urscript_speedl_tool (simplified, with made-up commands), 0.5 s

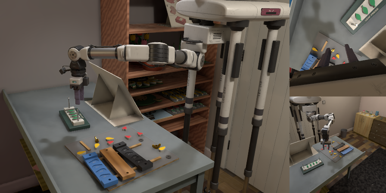R -293 482 1218, 0 100 0, 11 0 99, 45. Base. Camera 677, 1 35 94, 100 -3 0

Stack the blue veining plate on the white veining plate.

speedl(in_tool([-0.123, -0.199, 0.042, 0.00, 0.00, 0.56]), a=5)
rq_move(103)
set_base([0.000, 0.000, 0.000])
